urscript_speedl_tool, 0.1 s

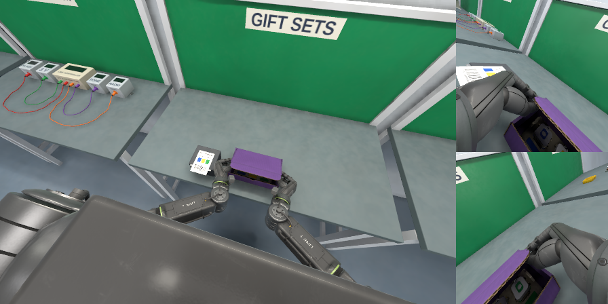R 226 645 298, -17 40 90, 98 -1 19, 1, tips 13 31 104, 18 44 106, 3 43 105, -11 40 102, -23 40 92. L 12 645 362, 63 39 67, 72 1 -69, 0, tips 12 -31 105, 18 -45 106, 4 -43 105, -10 -40 102, -23 -40 92. Base. Head 17 57. Camera 744, 0 84 54, 100 0 0

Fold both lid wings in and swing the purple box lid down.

speedl(in_tool([0.000, 0.000, 0.000, 0.00, 0.00, 0.00]), a=5) # right
rq_move(255) # right
set_thumb([0.000, 0.000, 0.000]) # right
set_index([0.000, 0.000, 0.000]) # right
set_middle([0.000, 0.000, 0.000]) # right
set_ring([0.000, 0.000, 0.000]) # right
set_little([0.000, 0.000, 0.000]) # right
speedl(in_tool([0.000, 0.000, 0.000, 0.00, 0.00, 0.00]), a=5) # left
rq_move(255) # left
set_thumb([0.000, 0.000, 0.000]) # left
set_index([0.000, 0.000, 0.000]) # left
set_middle([0.000, 0.000, 0.000]) # left
set_ring([0.000, 0.000, 0.000]) # left
set_little([0.000, 0.000, 0.000]) # left
set_base([0.000, 0.000, 0.00])
set_head([0.00, 0.00])
